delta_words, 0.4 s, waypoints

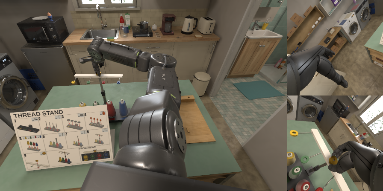R -252 413 643, -1 100 -1, -46 0 89, 26, tips 12 20 105, 20 58 105, 5 60 105, -8 36 47, -18 35 43. L -416 143 -172, 0 100 0, 99 0 -17, 81, tips 13 10 103, 18 -89 104, 3 -90 105, -11 -90 102, -24 -88 86. Base. Head -80 42. Camera 725, 0 67 74, 100 0 0

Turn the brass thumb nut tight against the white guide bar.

R up 1 tipaway 6 ccw 38 tipright 5 open 8t500495500i500504500m500504500r500499505l500498505 L right 1 B500500500
